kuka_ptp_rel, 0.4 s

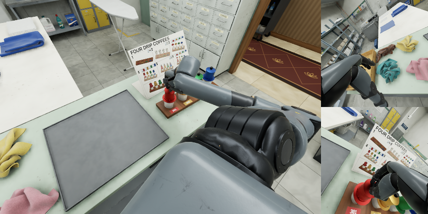R joints -38 54 21 130 31 -64 49, 392 -515 161, 3 -2 -100, 85 -53 4, 8, tips 17 35 123, 25 59 124, 6 60 124, -14 42 56. L joints -13 64 41 131 67 -94 28, 429 466 364, 0 0 -100, -98 -19 0, 96, tips 17 13 122, 29 -106 123, 6 -107 125, -18 -107 121. Torso joints 770. Base. Head -52 50. Camera 97 -60 659, 39 -50 -77, -79 -62 0

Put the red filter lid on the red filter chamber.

R: PTP_REL {A1 -0.06, A2 0.02, A3 0.16, A4 0.13, A5 0.10, A6 -0.11, A7 -0.02}
R: GRIP(12.2)
R: SET_thumb({thumb_x -1.1, thumb_y -7.9, thumb_z 1.5})
R: SET_index({index_x 0.0, index_y 6.5, index_z 1.4})
R: SET_middle({middle_x 0.0, middle_y 5.7, middle_z 1.4})
